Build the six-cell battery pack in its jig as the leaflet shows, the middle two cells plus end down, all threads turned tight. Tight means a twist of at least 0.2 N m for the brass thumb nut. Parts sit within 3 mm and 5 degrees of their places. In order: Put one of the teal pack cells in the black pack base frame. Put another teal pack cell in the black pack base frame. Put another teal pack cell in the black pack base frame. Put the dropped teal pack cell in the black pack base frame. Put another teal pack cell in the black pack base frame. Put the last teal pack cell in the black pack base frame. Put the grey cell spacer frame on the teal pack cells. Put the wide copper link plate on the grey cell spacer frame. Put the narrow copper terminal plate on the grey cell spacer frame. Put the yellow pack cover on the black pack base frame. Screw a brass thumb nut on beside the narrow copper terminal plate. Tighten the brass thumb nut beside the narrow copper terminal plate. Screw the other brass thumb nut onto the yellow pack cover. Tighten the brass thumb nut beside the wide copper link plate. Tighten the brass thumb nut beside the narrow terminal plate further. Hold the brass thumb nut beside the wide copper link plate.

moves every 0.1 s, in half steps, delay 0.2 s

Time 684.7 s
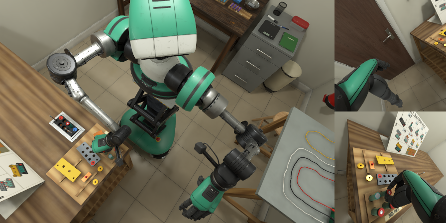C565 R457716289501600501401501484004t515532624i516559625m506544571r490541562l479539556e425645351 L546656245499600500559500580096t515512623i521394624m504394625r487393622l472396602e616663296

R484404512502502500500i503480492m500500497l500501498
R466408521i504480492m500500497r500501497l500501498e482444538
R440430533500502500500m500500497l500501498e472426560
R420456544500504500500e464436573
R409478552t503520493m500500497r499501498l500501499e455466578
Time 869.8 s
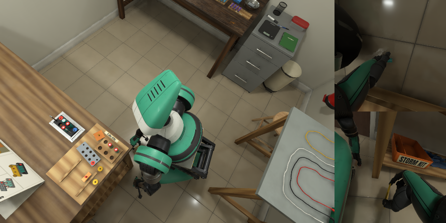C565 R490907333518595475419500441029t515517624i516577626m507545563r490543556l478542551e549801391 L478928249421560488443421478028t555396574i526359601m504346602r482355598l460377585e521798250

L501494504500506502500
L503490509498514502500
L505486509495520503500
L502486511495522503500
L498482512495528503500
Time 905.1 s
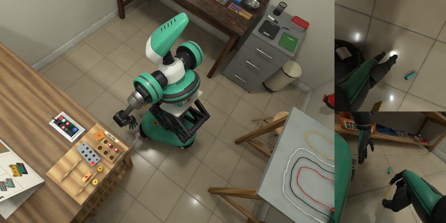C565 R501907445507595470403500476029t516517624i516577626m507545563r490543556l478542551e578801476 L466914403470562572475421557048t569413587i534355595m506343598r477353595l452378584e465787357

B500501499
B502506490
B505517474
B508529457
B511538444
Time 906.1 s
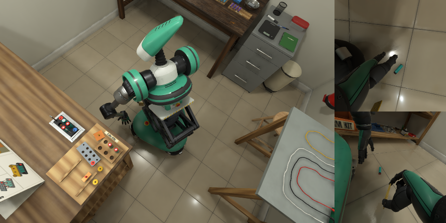C565 R494907449500595469400500499029t516517624i516577626m507545563r490543556l478542551e575801463 L449914416487562578489421561048t569413587i534355595m506343598r477353595l452378584e441787370

B503512482
hold
hold
hold
hold
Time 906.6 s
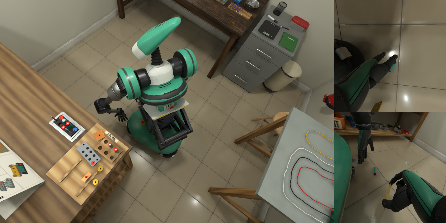C565 R491907451498595469400500508029t516517624i516577626m507545563r490543556l478542551e573801457 L444914422494562578494421562048t569413587i534355595m506343598r477353595l452378584e429787379

L503500505502506502500i500503504m500505506r500503504l500502502 B500500500
L509500509502514502500
L516502515503522505500
L518504517503528507500m500504504l500500499
L520504515503532507500i500501501r500501501l500500499
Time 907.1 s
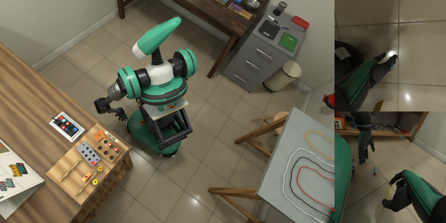C565 R491907451498595469400500508029t516517624i516577626m507545563r490543556l478542551e573801457 L445914424498561579499421561045t569413587i534358598m506347603r477356598l452381589e429787379

L520502517505532507500
L520504515505530507500i500502501r500502502
L520504513503530507500i500499498m500502502r500499498l499496495
L520504511503532507500t498499499i500502502m500504504r500501501l499497496
L521506509505532507500t497497499i499505506m500506506r501504504l499498497
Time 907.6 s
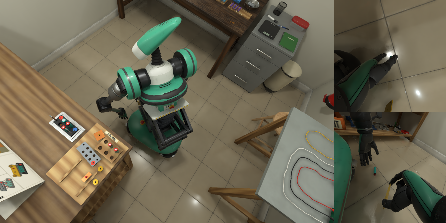C565 R491907451498595469400500508029t516517624i516577626m507545563r490543556l478542551e573801457 L451915428517559579520419555042t569413587i534360600m506351606r477358601l453384591e431789382

L519506509505530507500t501500500i500502502m500498498r501502502
L519506507503530509500t502501500
L517506507503532509500
L517508505505532507500
L518508503505532507500i500499500
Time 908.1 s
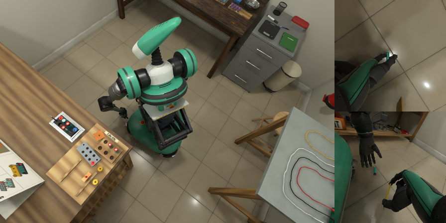C565 R491907451498595469400500508029t516517624i516577626m507545563r490543556l478542551e573801457 L457917430537558573542420542041t569412586i534361601m506351606r478359602l452384591e434791386

L518508501503530507500
L514508502503530507500
L514508500503530507500
L514508498505532507500
L511508498505532507500e511506510
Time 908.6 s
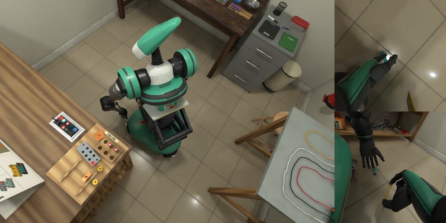C565 R491907451498595469400500508029t516517624i516577626m507545563r490543556l478542551e573801457 L463919431553558562556421525042t569412586i534360601m506350606r478359602l452384591e437793387

L513510496503532507500e510506512
L511510498503530509500
L509512495503530509500
L507510495503530507500
L505508495503524505500
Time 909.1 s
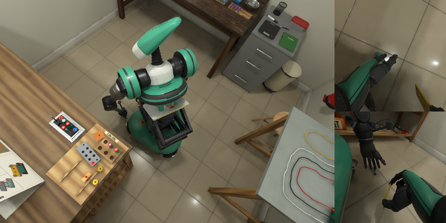C565 R491907451498595469400500508029t516517624i516577626m507545563r490543556l478542551e573801457 L466922430565560547566425505042t569412586i534360601m506350606r478359602l452384591e440795389

L501508494501518504500
L500504498
hold
hold
hold
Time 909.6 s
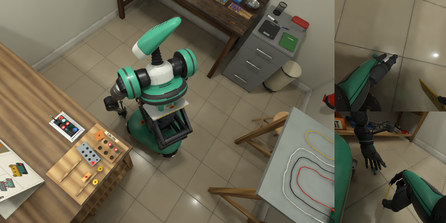C565 R491907451498595469400500508029t516517624i516577626m507545563r490543556l478542551e573801457 L467923429569561539568427494042t569412586i534360601m506350606r478359602l452384591e442796389

L500500500i501494492m500493492r499493492l499494492
L500502500502500500500
L500504500m500494493r499494493
L500506500502500502500l499496495
L500506498i500497496l499496495
L500506498
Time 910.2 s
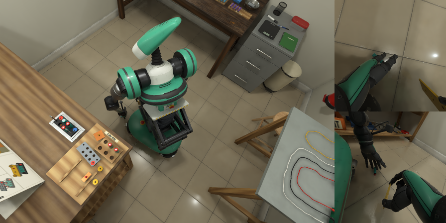C565 R491907451498595469400500508029t516517624i516577626m507545563r490543556l478542551e573801457 L467924429569561539568427494047t569412586i534357597m506343598r477352594l452380587e443796390

L500506500502500500500
L500504500
hold
hold
hold
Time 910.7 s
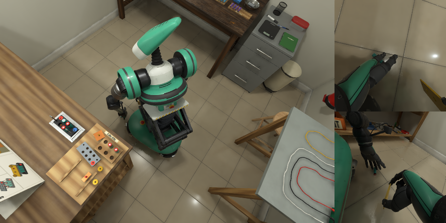C565 R491907451498595469400500508029t516517624i516577626m507545563r490543556l478542551e573801457 L467925429569561540568427493048t569412586i534356596m506343597r477352593l451376582e445797392

hold
hold
L500500500
hold
L500500500
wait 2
L504502503
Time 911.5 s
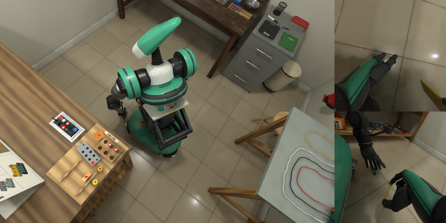C565 R491907451498595469400500508029t516517624i516577626m507545563r490543556l478542551e573801457 L467926429569561540568427493048t569412586i534356596m506343597r477352593l451376582e445797392

L509504506
L507506505
L502510502
L500510500
L500510500500500502500
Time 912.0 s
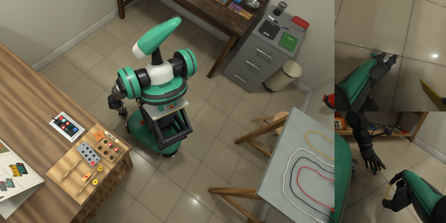C565 R491907451498595469400500508029t516517624i516577626m507545563r490543556l478542551e573801457 L468927429569560540568427493048t569412586i534356596m506343597r477352593l451376582e448798394

L498508500
L500506500
L498506500
L500506500
L500504500
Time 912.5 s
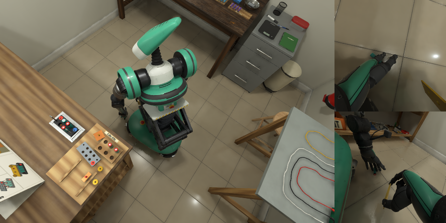C565 R491907451498595469400500508029t516517624i516577626m507545563r490543556l478542551e573801457 L468929429569561540568427493048t569412586i534356596m506343597r477352593l451376582e452799397

L500502500
L500502500
hold
hold
Lm499500500
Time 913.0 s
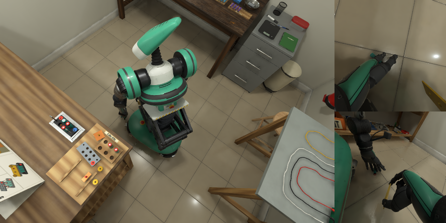C565 R491907451498595469400500508029t516517624i516577626m507545563r490543556l478542551e573801457 L468930429569561540568427493048t569412586i534356596m506343597r477352593l451376582e457801398

hold
Lm498500500
hold
L500500500
hold
L500500502m498501500
L500500502
Lr501500500
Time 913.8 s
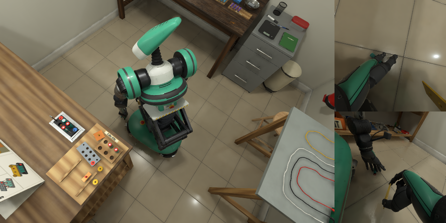C565 R491907451498595469400500508029t516517624i516577626m507545563r490543556l478542551e573801457 L468930429569561540568427493048t569412586i534356596m506343598r477352593l451376582e459801398

Lm499501501
Li500497496m500502503r501500500
Lt499498498i499497497
Lt496493496i497498498m499503504r502500501
Lt493489492i494501502m498501502r503501502l503500500
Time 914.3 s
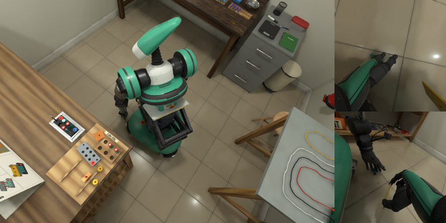C565 R491907451498595469400500508029t516517624i516577626m507545563r490543556l478542551e573801457 L468930429569561540568427493048t569412586i534354593m506345599r476352593l451376582e459801398

Lt490487490i494503503r503502502l506501502
Lt492491493i496503504m498501502r503502503l508501503
Lt492494497i498501501r503502502
Li499500501m498500500r504502502l504500501
Lm497501500r504501501
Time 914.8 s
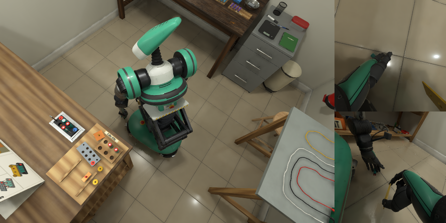C565 R491907451498595469400500508029t516517624i516577626m507545563r490543556l478542551e573801457 L468930429569561540569428493032t559398576i527356596m506346601r478354596l458377584e459801398

Lt499499499r505501502
Lm496501500r506501502
Lm496501501
L502496498m495501502r507501501
Lr508501501
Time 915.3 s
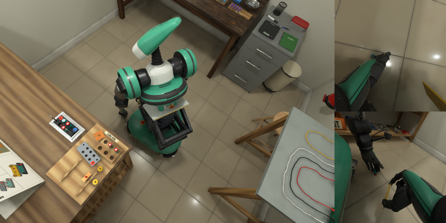C565 R491907451498595469400500508029t516517624i516577626m507545563r490543556l478542551e573801457 L468930429568561540569428493030t556396575i527356597m507346601r479356598l460377585e460801398

L500494500m494501501
L502492500m493500500r508500500
L500492500r509500500
L500492498m492499499
L502490498m491500500
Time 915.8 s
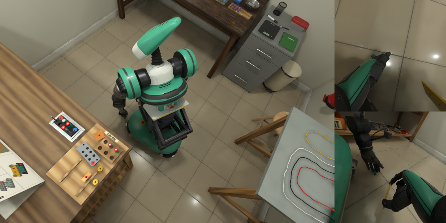C565 R491907451498595469400500508029t516517624i516577626m507545563r490543556l478542551e573801457 L468929429569561540569427493029t556396575i526356597m507347603r480356598l460377585e455800397

L500490498r510500500
L502490500m490500499
L500490500r511500500
L500492500m489499498r511500500
Lm488500499r511500500
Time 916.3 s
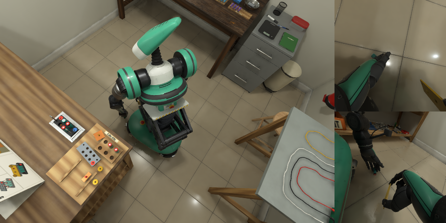C565 R491907451498595469400500508029t516517624i516577626m507545563r490543556l478542551e573801457 L468927429568561540569428493029t555396575i526356597m507347602r480356598l460377585e448798393

Lr512500500
Lm487501500
hold
Lm486500499r513501501
hold
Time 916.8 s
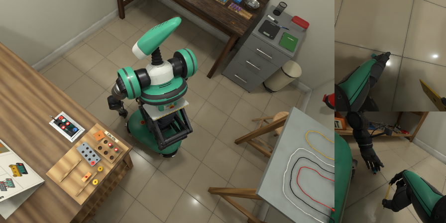C565 R491907451498595469400500508029t516517624i516577626m507545563r490543556l478542551e573801457 L468926429568561540569428493029t555396575i526356597m507347602r480354597l460377585e447798392

Lr514501501
Lm485501500
Lr514502501
Lm484501500r515503502
Lr515502501
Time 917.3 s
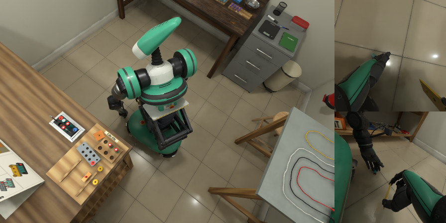C565 R491907451498595469400500508029t516517624i516577626m507545563r490543556l478542551e573801457 L468926429568561540569428493029t555396575i526356597m507346602r480354597l460377585e447798392

hold
Lm483500497r516501501
Lm483501499
Lm482500498
Lm482501498r517503502
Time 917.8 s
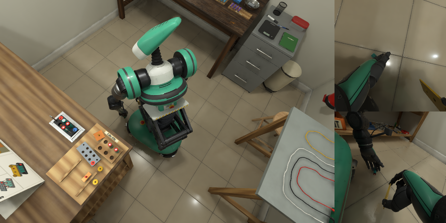C565 R491907451498595469400500508029t516517624i516577626m507545563r490543556l478542551e573801457 L468926429568561540569428493029t555396575i526356597m506347602r480354597l460377585e447798392

Lr517505503
Lm481501498r518504502
Lm481501498r518501499
Lm481501499r518501500
Lm480501499r519502501
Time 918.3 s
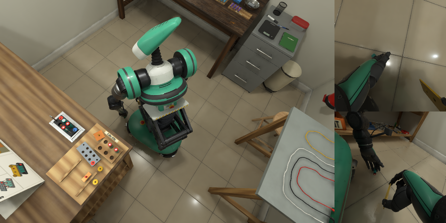C565 R491907451498595469400500508029t516517624i516577626m507545563r490543556l478542551e573801457 L468926429568561540569428493029t555396575i526356597m506348603r480355597l460377585e447798392

Lm480502499
Lm480500498
Lm479500497r520502501
hold
Lm479500497r521503501
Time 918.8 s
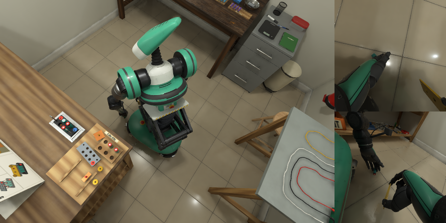C565 R491907451498595469400500508029t516517624i516577626m507545563r490543556l478542551e573801457 L468926429568561540569428493029t555396575i526356597m506347603r480355597l460377585e447798392

Lm478500497r521502500
Lr521503500
Lm477500495r522504502
Lm477501497
hold
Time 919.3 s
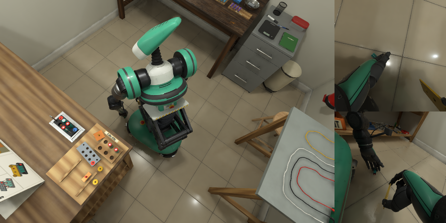C565 R491907451498595469400500508029t516517624i516577626m507545563r490543556l478542551e573801457 L468926429568561540569428493030t555396575i526356597m506346602r480354596l460377585e447798392

Lm477501497r523504502
Lm477500495
Lm476501496
Lm476500494r524504501
Lm476500494
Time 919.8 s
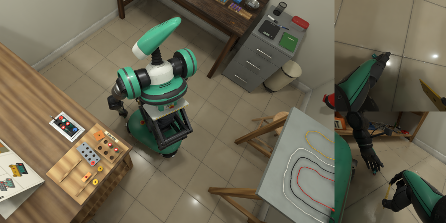C565 R491907451498595469400500508029t516517624i516577626m507545563r490543556l478542551e573801457 L468926429568561540569428493029t555396575i526356597m506347603r481355598l460377585e447798392

Lm476499493
Lm475499492r525503500
Lm475499492
Lm475499491
Lm475498490r526503500
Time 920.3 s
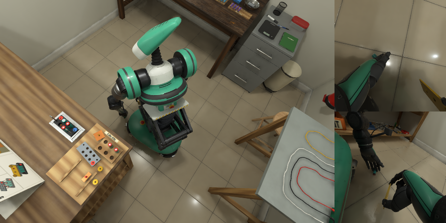C565 R491907451498595469400500508029t516517624i516577626m507545563r490543556l478542551e573801457 L468926429568561540569428493029t555396575i526356597m506348604r481355598l460377585e447798392

Lm474498489
Lm474498489
Lm474497487
Lm473501495
Lm474504500r526505501
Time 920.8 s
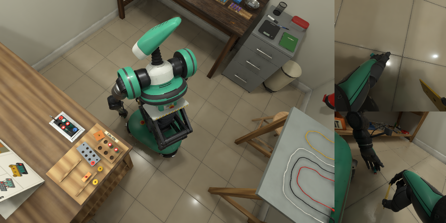C565 R491907451498595469400500508029t516517624i516577626m507545563r490543556l478542551e573801457 L468926429568561540569428493031t555396575i526356597m506344596r480353595l460377585e447798392

Lm497506510r504500499
L500498500m514504512r491497498
Lm517504512r488496497
Lm513506511r488494495
Lm506503504
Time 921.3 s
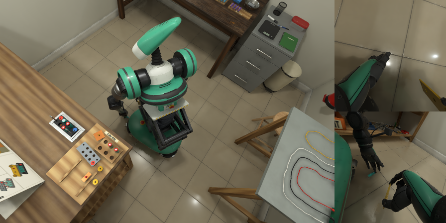C565 R491907451498595469400500508029t516517624i516577626m507545563r490543556l478542551e573801457 L468926429568561540569428493031t555396575i526356597m497343596r491359602l460377585e447798392

Lm503501502r495497497
hold
hold
Lm501501501
hold
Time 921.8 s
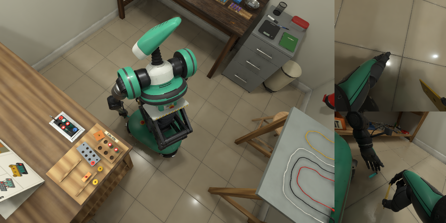C565 R491907451498595469400500508029t516517624i516577626m507545563r490543556l478542551e573801457 L468926429568561540569428493030t555396575i526356597m504346602r483355598l460377585e447798392

hold
hold
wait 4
R503486505500494500500 L496486489500500498500
R507472509500488500500 L491468482
R508460513500482500500 L483454481
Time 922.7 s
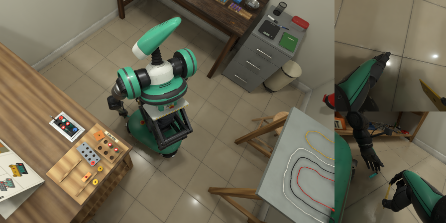C565 R491906451498595469400500506029t516517624i516577626m507545563r490543556l478542551e574801457 L468925429569561540568427493029t555396575i526356597m505347602r482355598l460377585e445797391

R508456511500480500500 L482446485502502498500
R510454514500480500500 L481442481
R511448518500476500500 L480434474
R513438520498472500500 L475426468
R513434520498470500500 L473420465
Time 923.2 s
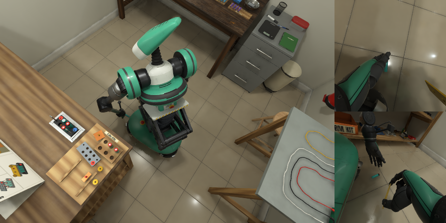C565 R494896454503595470400500491029t516517624i516577626m507545563r490543556l478542551e580799463 L463914424568561540569428493029t555396575i526356597m505347602r482355598l460377585e432789383

R513436518498470500500 L473422467
R512446516500476500500 L478436472
R508462511500482500500 L485454479
R505480507 L493474491
hold
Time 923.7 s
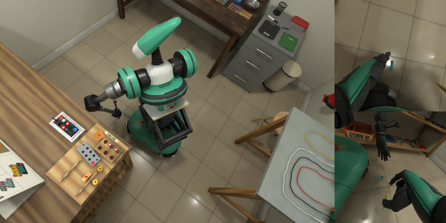C565 R497881459510595472406500467029t516517624i516577626m507545563r490543556l478542551e586795472 L457896415568562540569428494029t555396575i526356597m505347602r482355598l460377585e416773376

L500498500
hold
hold
R498492502 L500494502502500500500
R497482504e496482497 L497484504e508486489
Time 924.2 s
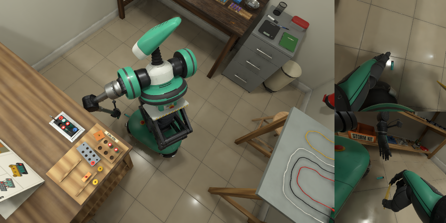C565 R497879460511595471406500465029t516517624i516577626m507545563r490543556l478542551e586794474 L456894414569561540568427493029t555396575i526356597m505347602r482355598l460377585e415770375

R499470504e493466491 L497472506e513472484
R497460504502500500500e490452484 L497460504e517460484
R500456500e491448482 L500456500e516456488
R498448500e493444483 L500448502502500500500e512448490
R500444500e496442485 L500444502e509446491
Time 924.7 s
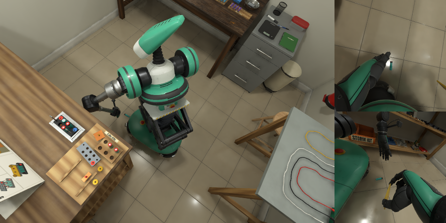C565 R497872461510595472406500465029t516517624i516577626m507545563r490543556l478542551e585788472 L456887416568561540569428492029t555396575i526356597m505347602r482355598l460377585e416765372

R500450500e492444487 L500450500e511450494
R500456500e490444486 L500458500e515454494
R500458500e488446486 L500458500e515456494
R500456500502500500500e490446486 L498456500e513454496
R500458500e488446486 L500458498e515456496
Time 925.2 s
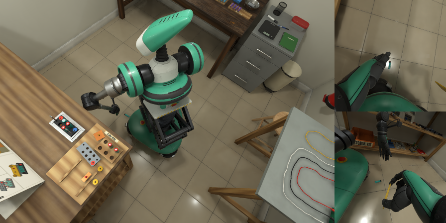C565 R497859461511595472406500465029t516517624i516577626m507545563r490543556l478542551e583773469 L456874416568560541569428492029t555396575i526356597m505347602r482355598l460377585e420752370

R502458498e488444488 L500458500e515456496
R500456498e488444488 L500456500e513454496
R500456500e486446488 L500458498e513456496
R500456500e488446488 L502458498e512456498
R500458498e486446488 L502458498e513456496
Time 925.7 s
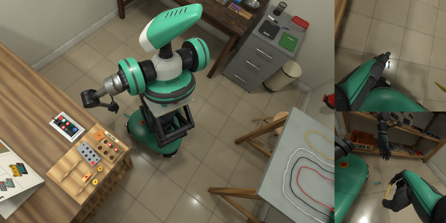C565 R497847461510596473406500465029t516517624i516577626m507545563r490543556l478542551e580756465 L455861416568560541569428492029t555396575i526356597m505347602r482355598l460377585e424737368

R502458498e486446488 L500458498e513456496
R502458498e486446488 L500456498e512456498
R502458498e486446488 L500456498e511454498
R500458498498500500500e484446487 L500458498e513456496
R500458498e482448487 L500460498498500500500e513460496
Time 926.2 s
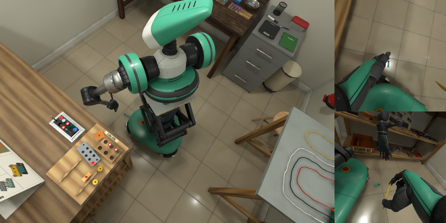C565 R497837461510596473406500465029t516517624i516577626m507545563r490543556l478542551e577745462 L456851416569560541569428491029t555396575i526356597m505347602r482355598l460377585e427728367

R500458500e483448489 L500460498e512458498
R500460498e485448490 L500460498e511458498
R500460498e485448490 L503458496e511458498
R502458498e487448490 L503456496e509456497
R502458498e483448489 L500460498e511458498
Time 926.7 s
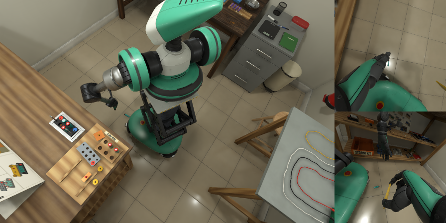C565 R497825461510595472406500465029t516517624i516577626m507545563r490543556l478542551e572728458 L456839415569560541568428492029t555396575i526356597m505347602r482355598l460377585e430715366

R503466496e474448486 L500468498498500500500e519466493
R501476496498500500500e468454485 L500476498e522476491
R500486498e477472492 L503486496e513486494
R500496500 L501496496e502496500
Le498498502
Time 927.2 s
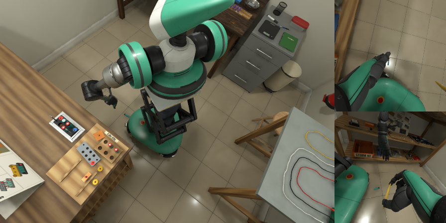C565 R497817460511595471406500465029t516517624i516577626m507545563r490543556l478542551e566716455 L456832415569560540568427492029t555396575i526356597m505347602r482355598l460377585e435707364

hold
hold
hold
R512468514500480500500
R522440528500458500500
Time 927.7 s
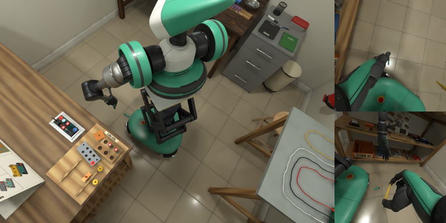C565 R497817460511595471406500465029t516517624i516577626m507545563r490543556l478542551e566716455 L456832415569560540568427492029t555396575i526356597m505347602r482355598l460377585e435707364

R527426535500448500500
R525426532500446498500
R525424532500444498500
R523422532500442498500
R524422530498440498500
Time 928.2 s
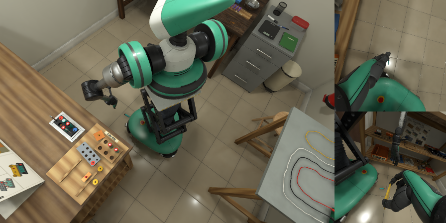C565 R504801468522595479429500429029t516517624i516577626m507545563r490543556l478542551e568709465 L456832415569560540568427492029t555396575i526356597m505347602r482355598l460377585e435707364

R522422528498438498500
R520420527498434498500
R520420527498432498500
R518420525498430498500
R518420525500430498500
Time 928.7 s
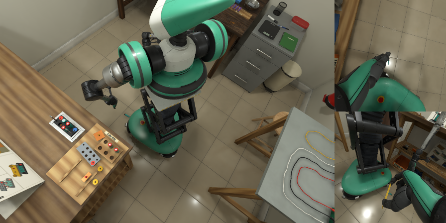C565 R510781476530595494478500402029t516517624i516577626m507545563r490543556l478542551e564700473 L456832415569560540568427492029t555396575i526356597m505347602r482355598l460377585e435707364

R516418525500426498500
R518416525500422498500e486440534
R516416525500420498500e485418542
R518416525500418498500e485400544
R517418523499416496500e488390537
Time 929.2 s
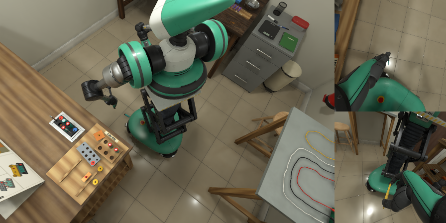C565 R514760484527595515544501410029t516517624i516577626m507545563r490543556l478542551e561686481 L456832415569560540568427492029t555396575i526356597m505347602r482355598l460377585e435707364

R517416523499416496500e487380530
R517416523499416496500e493378521
R517416523500416498500e502382512
R515418523500416498500e519402509
R513418522501416496500e530414505
